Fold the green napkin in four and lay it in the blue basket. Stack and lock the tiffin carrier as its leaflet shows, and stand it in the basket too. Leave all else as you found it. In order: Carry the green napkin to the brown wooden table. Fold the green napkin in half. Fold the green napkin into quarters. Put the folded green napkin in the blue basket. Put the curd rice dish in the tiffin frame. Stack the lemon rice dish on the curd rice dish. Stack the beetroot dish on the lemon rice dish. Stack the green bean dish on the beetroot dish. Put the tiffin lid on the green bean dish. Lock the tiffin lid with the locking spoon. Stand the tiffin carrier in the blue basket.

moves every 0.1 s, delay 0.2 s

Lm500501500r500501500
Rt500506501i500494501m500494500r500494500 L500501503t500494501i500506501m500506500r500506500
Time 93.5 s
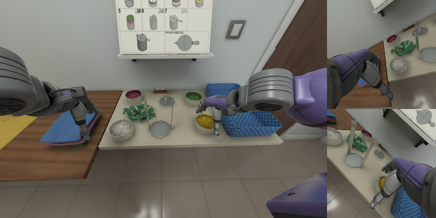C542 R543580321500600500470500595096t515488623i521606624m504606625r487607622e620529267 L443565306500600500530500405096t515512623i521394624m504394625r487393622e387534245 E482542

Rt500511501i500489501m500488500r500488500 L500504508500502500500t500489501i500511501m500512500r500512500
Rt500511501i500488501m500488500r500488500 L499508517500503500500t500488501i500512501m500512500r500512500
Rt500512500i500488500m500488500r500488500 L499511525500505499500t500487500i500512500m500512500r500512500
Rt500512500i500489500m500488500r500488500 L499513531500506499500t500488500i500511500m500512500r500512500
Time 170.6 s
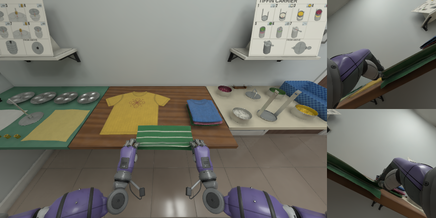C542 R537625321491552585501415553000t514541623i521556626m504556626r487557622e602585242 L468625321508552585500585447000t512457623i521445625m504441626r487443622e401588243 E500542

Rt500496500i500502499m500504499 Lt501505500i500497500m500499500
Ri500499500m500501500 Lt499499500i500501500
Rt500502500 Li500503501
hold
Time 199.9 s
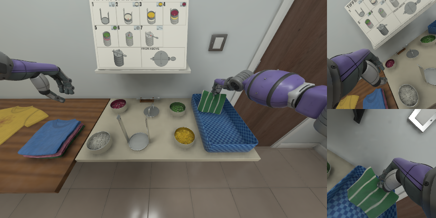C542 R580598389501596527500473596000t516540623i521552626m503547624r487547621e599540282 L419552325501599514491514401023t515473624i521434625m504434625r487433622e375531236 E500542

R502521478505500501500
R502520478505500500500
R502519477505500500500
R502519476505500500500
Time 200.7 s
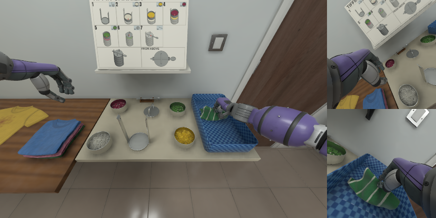C542 R581615370500591540500460591000t516540623i521552626m503547624r487547621e611555264 L419552325501599514491514401023t515473624i521434625m504434625r487433622e375531236 E500542

R502517476502500500500e507507482
R501517475502500500500e507506482
R501514478502500500500
R500512482502500500500
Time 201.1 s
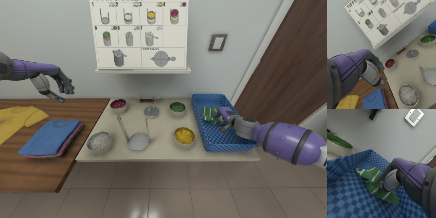C542 R581622359501590544500456590000t516540623i521552626m503547624r487547621e614559256 L419552325501599514491514401023t515473624i521434625m504434625r487433622e375531236 E500542

R501506491
hold
R500500500
hold
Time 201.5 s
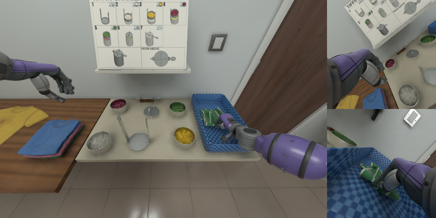C542 R582625355500589546500454589000t516540623i521552626m503547624r487547621e615561252 L419552325501599514491514401023t515473624i521434625m504434625r487433622e375531236 E500542

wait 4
R500492499
R500484498500499501500
R501479496499499501500
R501480493497500500500
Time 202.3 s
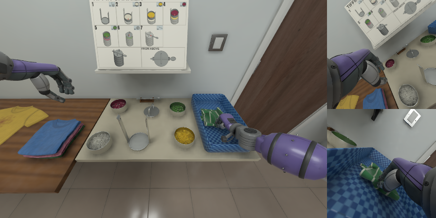C542 R581623354500589546500454589000t516540623i521552626m503547624r487547621e616559251 L419552325501599514491514401023t515473624i521434625m504434625r487433622e375531236 E500542

R501487487495500500500
R501496482494500500500
R502505481493500500500
R502510481493500500500
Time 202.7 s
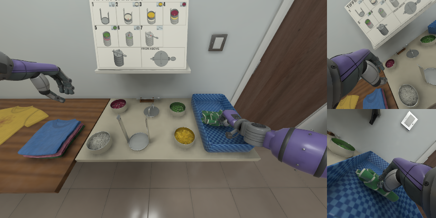C542 R582616350500591541500459591000t516540623i521552626m503547624r487547621e619553248 L419552325501599514491514401023t515473624i521434625m504434625r487433622e375531236 E500542

R500514482493500500500
R500515483492500500500
R500514485492500500500
R500512487494500500500
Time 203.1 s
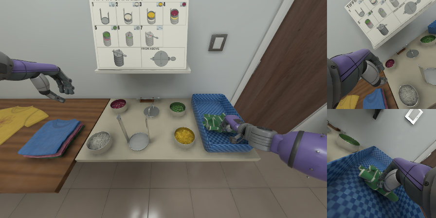C542 R582621341500595531500469595000t516540623i521552626m503547624r487547621e620551246 L419552325501599514491514401023t515473624i521434625m504434625r487433622e375531236 E500542

R500508493
R501503498499500500500
R500500500499500500500
R500500500
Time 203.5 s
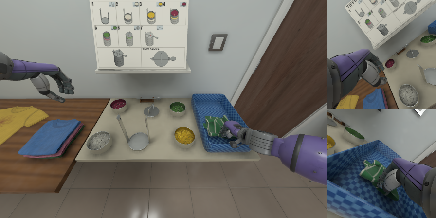C542 R582625337500597525500475597000t516540623i521552626m503547624r487547621e621551246 L419552325501599514491514401023t515473624i521434625m504434625r487433622e375531236 E500542

hold
hold
hold
R500498501
R500496503
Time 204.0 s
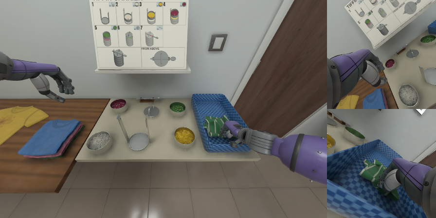C542 R582625337500597524500476597000t516540623i521552626m503547624r487547621e621551246 L419552325501599514491514401023t515473624i521434625m504434625r487433622e375531236 E500542

R500492507
R499488510
R498483513e499493508
R498479516e499491510
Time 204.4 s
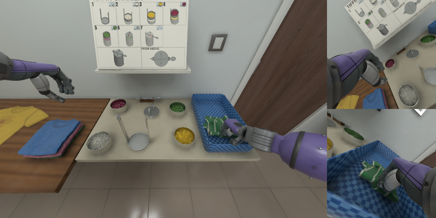C542 R582622339500597524500476597000t516540623i521552626m503547624r487547621e620550247 L419552325501599514491514401023t515473624i521434625m504434625r487433622e375531236 E500542

R498474520
R498471522499500499500
R498467525
R498467526499500500500
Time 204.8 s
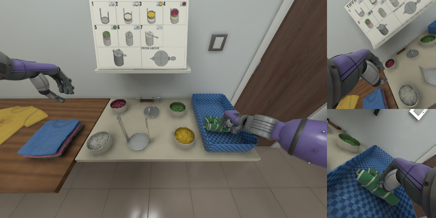C542 R581611347500597523499477597000t516540623i521552626m503547624r487547621e620546252 L419552325501599514491514401023t515473624i521434625m504434625r487433622e375531236 E500542

R497465528498500500500
R496465528498500500500
R496467529498500500500
R496469530
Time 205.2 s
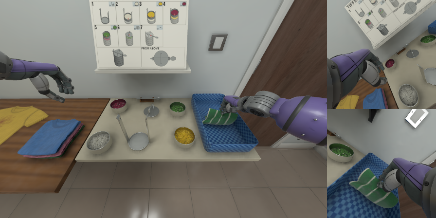C542 R580597359500598521499479598000t516540623i521552626m503547624r487547621e616543260 L419552325501599514491514401023t515473624i521434625m504434625r487433622e375531236 E500542

R495471532499500500500e483489528
R495474533499501500500
R495478536499501500500
R494483537
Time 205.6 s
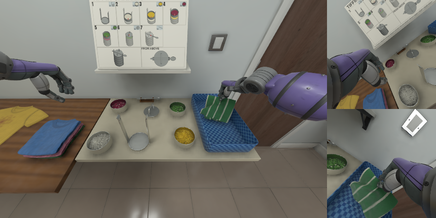C542 R578585372500598519500481598000t516540623i521552626m503547624r487547621e610539271 L419552325501599514491514401023t515473624i521434625m504434625r487433622e375531236 E500542

R494486538
R495490536500500499500m502489493
R495493533
R496496528
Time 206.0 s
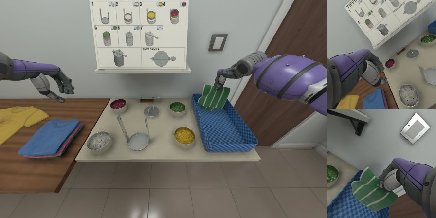C542 R576578388500599517500483599000t516540623i521552626m503547624r487547621e597537284 L419552325501599514491514401023t515473624i521434625m504434625r487433622e374531236 E500542

R497498522
R498499518
R499500513
R500500507
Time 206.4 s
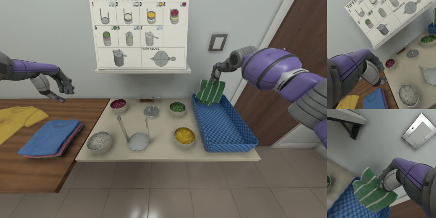C542 R574577398500599517500483599000t516540623i522552626m504547624r487547621e584536292 L419552325501599514491514401023t515473624i521434625m504434625r487433622e375531236 E500542

R500500503
R500500501
hold
hold
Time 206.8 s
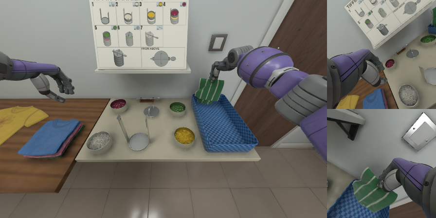C542 R574577400500598517500483598000t516540623i522552626m504547624r487547621e581536294 L419552325501599514491514401023t515473624i521434625m504434625r487433622e375531236 E500542

hold
hold
hold
hold
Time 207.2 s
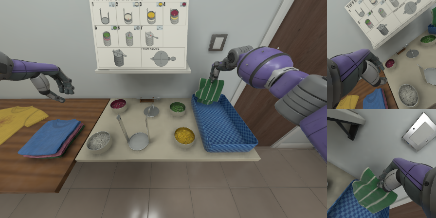C542 R574577400501598517500483598000t516540623i522552626m504547624r487547621e581536294 L419552325501599514491514401023t515473624i521434625m504434625r487433622e375531236 E500542

hold
hold
hold
hold
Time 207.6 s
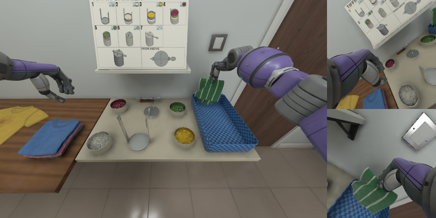C542 R574577400501598517500483598000t516540623i522552626m504547624r487547621e581536294 L419552325501599514491514401023t515473624i521434625m504434625r487433622e375531236 E500542

R504507501500495501500
R508515500500490501500
R509522497501488501500
R508523494503489501500
R508524488505492501500
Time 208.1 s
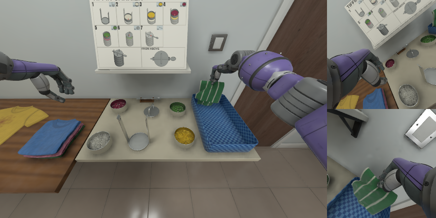C542 R577583400497598518488482598000t516540623i522552626m504547624r487547621e580540294 L419552325501599514491514401023t515473624i521434625m504434625r487433622e375531236 E500542

R507524482507494501500e538519476
R506523477508497501500
R505524472508499502500
R503521468507500503500
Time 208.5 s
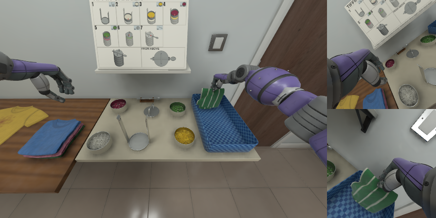C542 R580593393495596527480473594000t516540623i522552626m504548624r487547621e594547284 L419552325501599514491514401023t515473624i521434625m504434625r487433622e374531236 E500542

R502518466506501502500
R501516466505501502500
R500516466504501502500
R501517466503502501500
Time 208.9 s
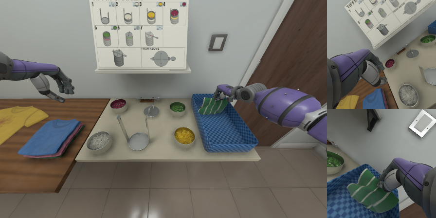C542 R581601380493593536482463591000t516540623i522552626m504547624r487547621e608552270 L419552325501599514491514401023t515473624i521434625m504434625r487433622e374531236 E500542

R501517467502503500500
R501517467501503500500
R500517468500503501500
R501517469499503500500
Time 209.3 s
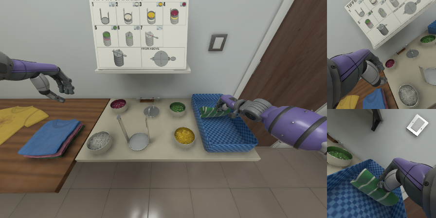C542 R581608365494592539485460591000t516540623i522552626m504547624r487547621e614558256 L419552325501599514491514401023t515473624i521434625m504434625r487433622e375531236 E500542

R501517469498503500500
R501518469496503500500
R500519470494503499500
R501520469493504499500
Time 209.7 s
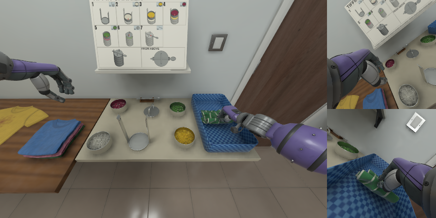C542 R581615352495593537490463592000t516540623i522552626m504547624r487547621e617560246 L419552325501599514491514401023t515473624i521434625m504434625r487433622e375531236 E500542

R501519471493504500500
R501517475493504500500
R500513481494503499500e503495496
R500508489496502499500
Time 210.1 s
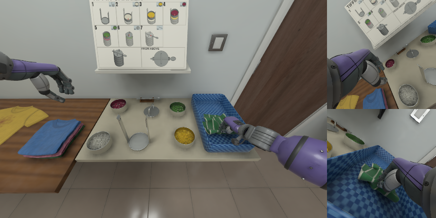C542 R582624339498596528495472596000t516540623i522552626m504547624r487547621e619560241 L419552325501599514491514401023t515473624i521434625m504434625r487433622e375531236 E500542

hold
hold
hold
Rt505539478
Rt503529485i497479490m501495496r500504501
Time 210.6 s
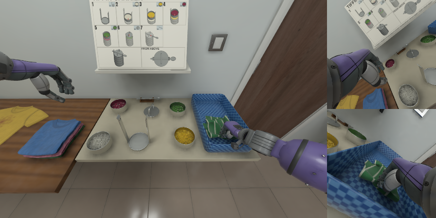C542 R582626336499597525496475597000t516540623i522552626m504547624r487547621e620559240 L419552325501599514491514401023t515473624i521434625m504434625r487433622e375531236 E500542

Rt500508497i499497497m500507500r500509500
Rt499492501i499510500m500514501r500514501
Rt498488501i499514500m500515501r501510500
Rt499486502i499511499r500508500
Rt500493501i500504499m500504500
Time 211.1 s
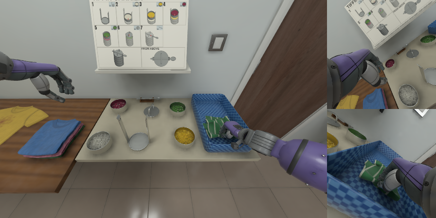C542 R582626336499597525496475597003t516539623i521557626m504557625r487558622e620559240 L419552325501599514491514401023t515473624i521434625m504434625r487433622e375531236 E500542

Rt500498500i500499499r500503500
Rt500501500i500498500m500499500
hold
R500499499t500497500i500503500m500503500r500504500
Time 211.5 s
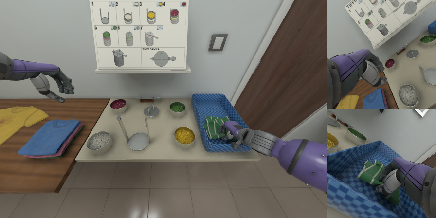C542 R582626336499597525496475597019t515530624i521564625m504564625r488564622e620559240 L419552325501599514491514401023t515473624i521434625m504434625r487433622e375531236 E500542

R500493496t500495500i500505500m500505500r500505500
R500485494t500497500i500503500m500503500r500503500
R500475496t500494500i500506500m500506500r500506500
R500468503499500500500
R497473520499499500500
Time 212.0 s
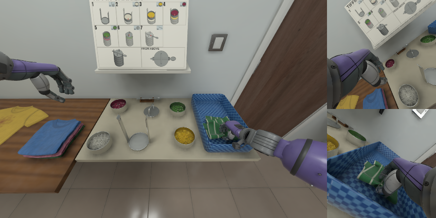C542 R582621335499597525496475597026t515526624i521567625m504568625r488568622e621555239 L419552325501599514491514401023t515473624i521434625m504434625r487433622e375531236 E500542

R495484536499498500500
R494491546498498500500
R494493547498498500500
R493494546499498500500
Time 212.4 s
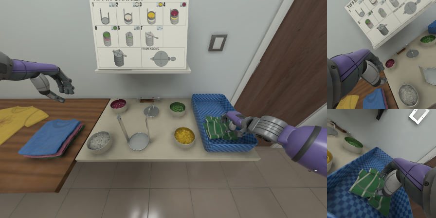C542 R580612345498597523495477597035t515522624i521572625m504572625r488573622e618557248 L419552325501599514491514401023t515473624i521434625m504434625r487433622e375531236 E500542

R493494545499498499500
R495495536e481501530
R496496525500499500500
R499498513
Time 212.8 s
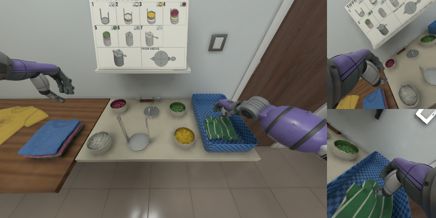C542 R577609364498598520492480598035t515522624i521572625m504572625r488573622e609560263 L419552325501599514491514401023t515473624i521434625m504434625r487433622e375531236 E500542

hold
hold
hold
hold
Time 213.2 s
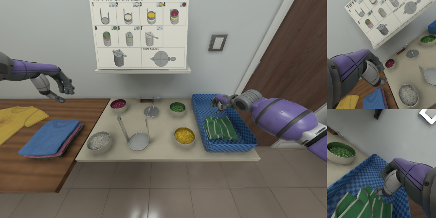C542 R577609369498598520491480598035t515522624i521572625m504572625r488573622e607560266 L419552325501599514491514401023t515473624i521434625m504434625r487433622e375531236 E500542

Rt505501501i500504501m500501500
Rt529515498i501520500m500513503r500505501
Rt548536485i503545491m500541501r498525501
Rt547555468i505559478m500559492r497546494
Rt521562456i504546476m501560479r496558481
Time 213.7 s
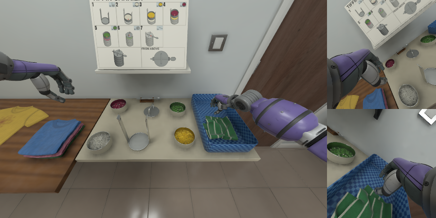C542 R577609369498598520491480597039t532528625i521584626m504580627r487576622e607560266 L419552325501599514491514401023t515473624i521434625m504434625r487433622e375531236 E500542

Rt495551462i503524483m501536481r497546477
Rt486529478i501508492m501516488r498525482
Rt493509493i499499501m500503497r499507493
Rt496493506i494479517m499479513r500492506
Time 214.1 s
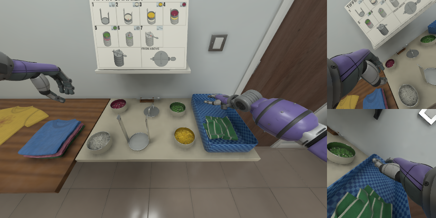C542 R577609369498598520491480597029t565597578i526638602m504645610r483640604e607560266 L419552325501599514491514401023t515473624i521434625m504434625r487433622e375531236 E500542

Rt493478513i490445527m499432514r502452518
Rt482465512i493420520m501404482r505412497
Rt471456501i497431506m503423454r507412459
Rt471462494i501459497m502464454r506450445
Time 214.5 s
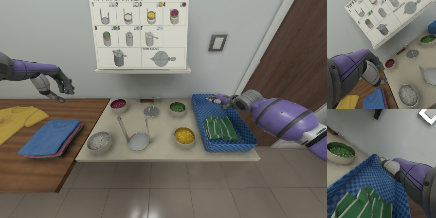C542 R577609369498598520491480597000t554588586i518604624m503600626r484611621e607560266 L419552325501599514491514401023t515473624i521434625m504434625r487433622e375531236 E500542

Rt480476496i501486497m501493477
Rt490490497i500496499m500499493
Rt497498497i500497499r500500497
R499504500499501500500t499499497i500498499
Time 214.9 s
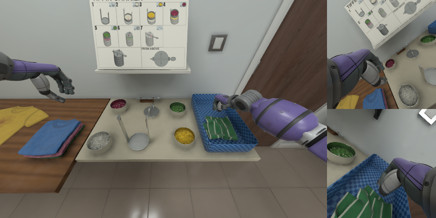C542 R577609369498598520491480597000t524546583i517551625m506544576r490540568e607560266 L419552325501599514491514401023t515473624i521434625m504434625r487433622e375531236 E500542

R498512499498503499500t499499498m500500499
R497521498497504499500
R496529498496506500500
R496529498496505500500i500502501
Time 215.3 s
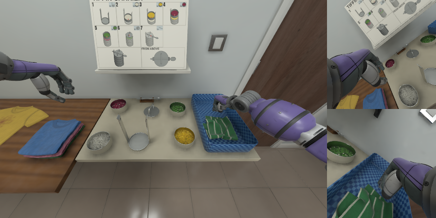C542 R577612369499598518494482598000t522543581i518546624m506543575r490540566e605562267 L419552325501599514491514401023t515473624i521434625m504434625r487433622e375531236 E500542

R497524499i500502501
R499519499499501499500
R500515499
R500511500
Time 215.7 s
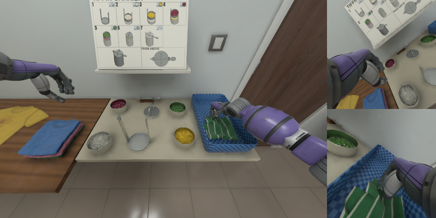C542 R575623368500599514499486599000t521544581i518547624m506543574r490540566e602567268 L419552325501599514491514401023t515473624i521434625m504434625r487433622e375531236 E500542

hold
hold
hold
hold
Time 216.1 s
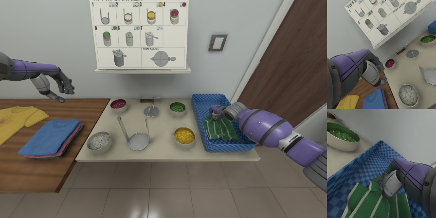C542 R575627368500599514499486599000t521544580i518547624m506543574r490540566e601568268 L419552325501599514491514401023t515473624i521434625m504434625r487433622e375531236 E500542

hold
R500501500
R500503500
R500504499
R500503499
R501502500
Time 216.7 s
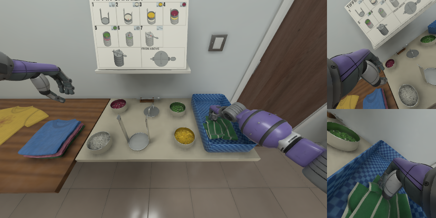C542 R575628368500599514499486599000t521544580i518547624m506543574r490540566e601568268 L419552325501599514491514401023t515473624i521434625m504434625r487433622e375531236 E500542

hold
R498502499i499501500
R495502497
R492502496
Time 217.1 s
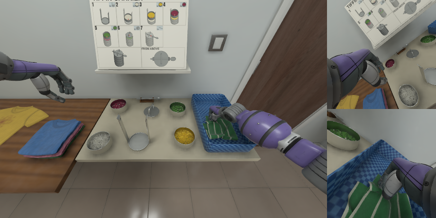C542 R575628368500599514499486599000t521544580i518547624m506543574r490540566e601569268 L419552325501599514491514401023t515473624i521434625m504434625r487433622e375531236 E500542

R491502495
R491502495
R491502495
R491502496i499503501
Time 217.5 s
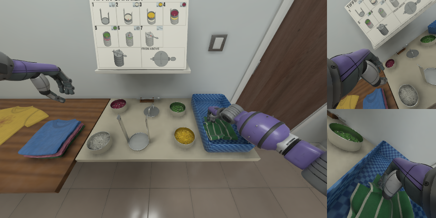C542 R572629366500599514499486599000t521544580i518546624m506543574r490540566e600570267 L419552325501599514491514401023t515473624i521434625m504434625r487433622e375531236 E500542

R490502495i499504501
R490502495
R490502496i499504501
R493502497
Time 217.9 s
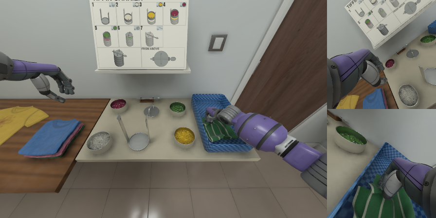C542 R568629364500599514499486599000t521544580i517546624m506543574r490540566e600571267 L419552325501599514491514401023t515473624i521434625m504434625r487433622e375531236 E500542

Ri499505502
hold
hold
R502502500i499504501
